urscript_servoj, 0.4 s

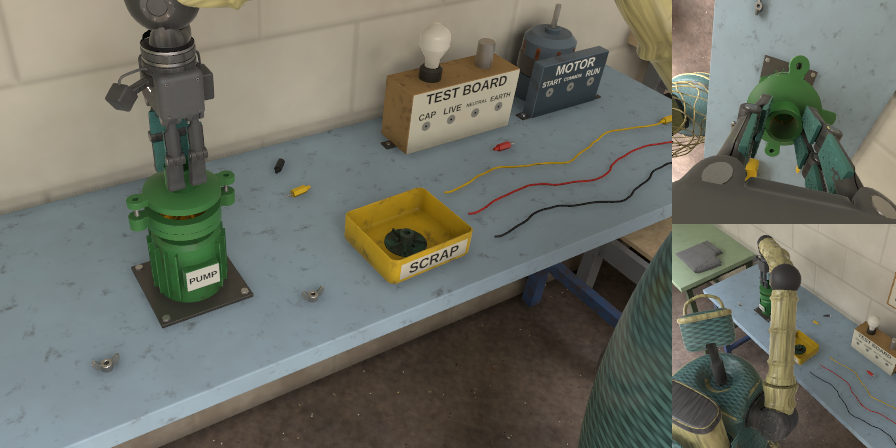R joints 144 -13 37 74 -13 -70 152, 744 220 993, 1 1 -100, 93 -36 0, 39. Torso joints 414. Camera 108 717 1519, 47 -63 -62, -78 -63 5
servoj([2.5126, -0.2271, 0.6441, 1.2828, -0.2217, -1.2242, 2.6587])
rq_move(166)
set_torso([0.414])

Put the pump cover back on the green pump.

servoj([2.5083, -0.2294, 0.6397, 1.2935, -0.2198, -1.2098, 2.6579])
rq_move(186)
